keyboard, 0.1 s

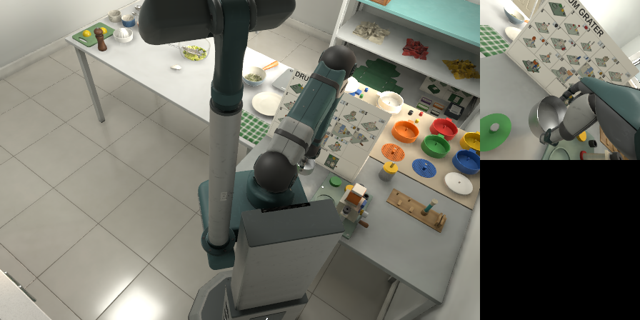R 364 1141 930, -1 100 -1, 55 1 83, 51, tips 15 1 125, 15 90 125, 6 45 63. Base. Camera 2150, 6 78 63, 100 -7 0

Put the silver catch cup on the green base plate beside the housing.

> d18 f8 s16 e4 x15
